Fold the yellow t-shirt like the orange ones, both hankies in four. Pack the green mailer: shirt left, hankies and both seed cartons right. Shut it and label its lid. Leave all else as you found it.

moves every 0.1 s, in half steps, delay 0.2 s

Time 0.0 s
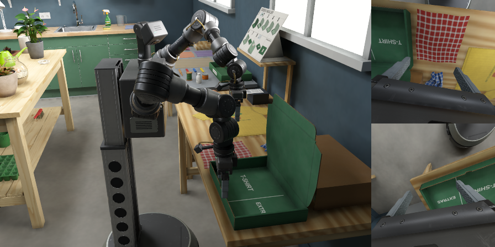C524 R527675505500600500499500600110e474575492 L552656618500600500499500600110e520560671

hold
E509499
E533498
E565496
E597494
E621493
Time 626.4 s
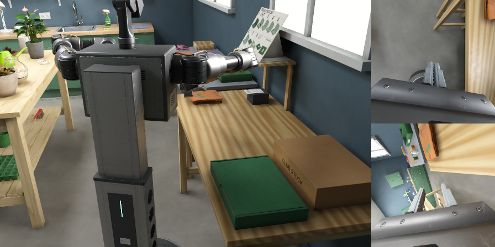C524 R498660735492545589504589455041e570601668 L416661737524593527596480482003e341587711

B560500501
B555500501
B548500500
B543500500
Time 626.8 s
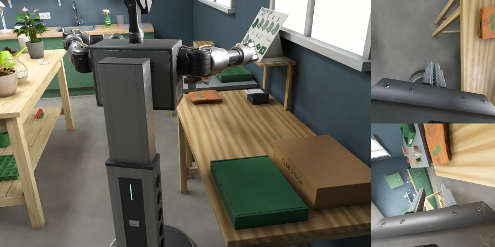C524 R503661762492546589504589455041e575601695 L421661765524593527596480482003e346587737

B535500500
B527500501
B518500500
B509500500
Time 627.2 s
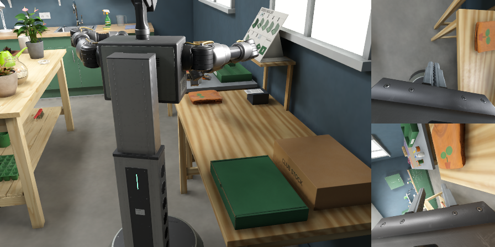C524 R507661779492546589504589455041e578601711 L425661782524593527596480482003e349587752

hold
hold
hold
hold
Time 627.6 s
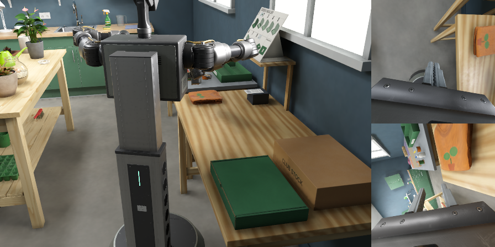C524 R507660782492545589505589455041e579601713 L425661785524593527596480482003e350587755

hold
R510502500500502500500
R520504498502504500500
R534506495504504499500
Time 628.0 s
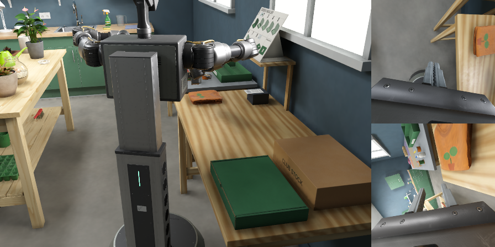C524 R507660783492545589504589455041e579601712 L425661785524593527596480482003e350587755

R546510495506506499500
R558512496508508498500e528528468
R569514496508510498500e532540459
R575514495510512500500e533550450
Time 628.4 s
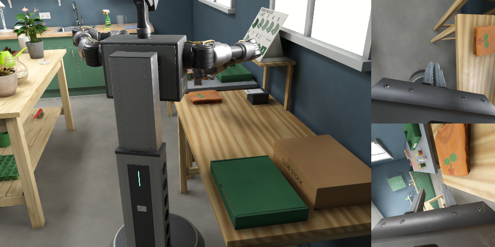C524 R515662782495543590503590457041e583604708 L425661785524593527596480482003e350587755

R576514495510512500500e529548453
R575514495510512498500
R573514497510512498500e520536459
R571516496510510498500e519540455
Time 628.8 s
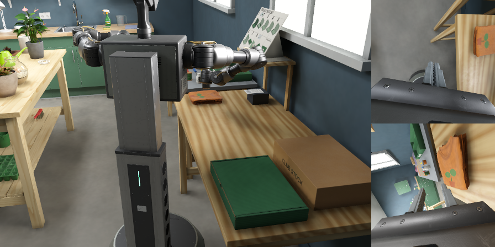C524 R530665780503538593501593462041e590613698 L425661785524593527596480482003e350587755

R575516495510512498500
R574516493508512498500
R572520494508512498500
R568524494510512498500
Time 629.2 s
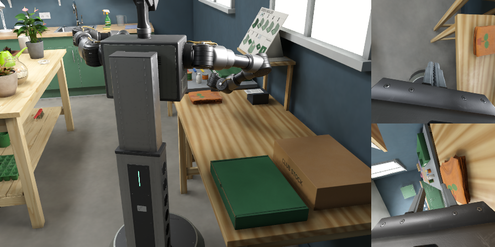C524 R545668780511532594499595468041e594619690 L425661785524593527596480482003e350587755

R570526494510512498500e502522481
R570528492510512500500e501520485
R570530492510514500500
R566532493510514498500
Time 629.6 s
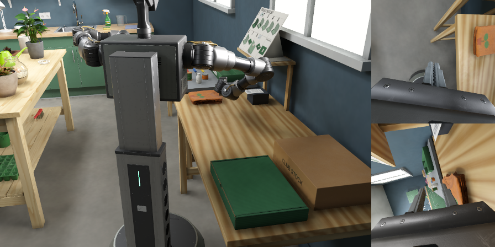C524 R560673778519525595498597475041e595623685 L425661785524593527596480482003e350587755

R564532493512514498500
R564534493512514498500
R562534496510514498500
R562534506508514498500e485524505
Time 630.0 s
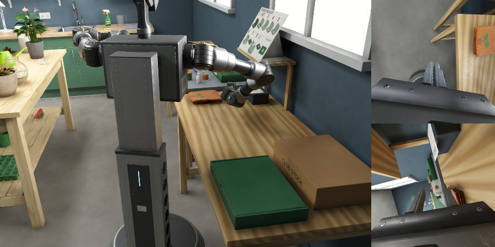C524 R574680777528518594497598483041e594629683 L425661785524593527596480482003e350587755

R560534514508512498500
R549530523508510498500
R538524525506508499500
R525516523502506500500
